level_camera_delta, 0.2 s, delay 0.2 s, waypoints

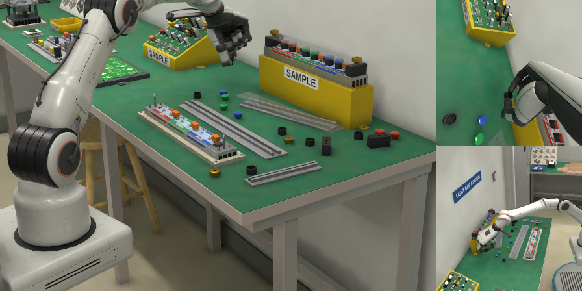R 25 610 2034, 27 96 -4, 25 -3 97, 7, tips 24 45 155, 26 85 156, 9 63 94, -15 59 84, -31 57 76. Base. Camera 688, -1 39 92, 100 3 0

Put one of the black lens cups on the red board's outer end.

R447504423498517500493t501505498i501496499m500501496r500501496l500501497 B501500500
